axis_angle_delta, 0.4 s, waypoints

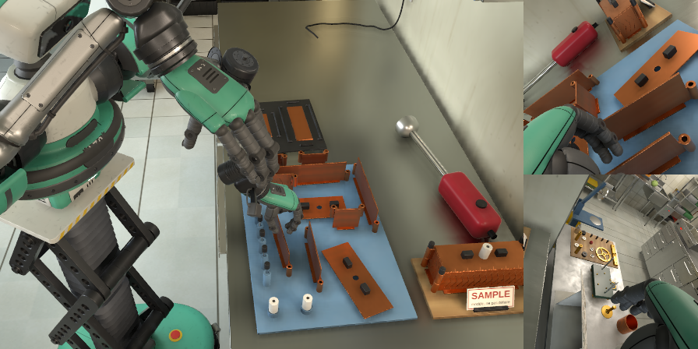R 480 -131 578, 0 0 -100, 100 0 0, 96, tips 15 -12 123, 21 106 124, 4 106 125, -13 107 122, -28 104 102. L 439 185 87, 0 0 -100, -80 -60 0, 17, tips 15 -31 125, 24 -63 125, 7 -63 125, -10 -40 66, -21 -39 60. Base. Camera 720 -552 990, -31 67 -68, 90 43 1

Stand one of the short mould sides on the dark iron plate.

right position: 0.0 0.0 0.0
left position: 0.0 0.0 -2.0; rotation: -0.31 -0.93 0.20 0.1; gripper: 0.3; thumb: 0.0 -0.7 0.0; index: 0.0 0.8 0.0; middle: 0.0 0.8 0.0; ring: 0.0 0.0 0.0; little: 0.1 0.0 0.0
base: 0.0 0.0 0.0
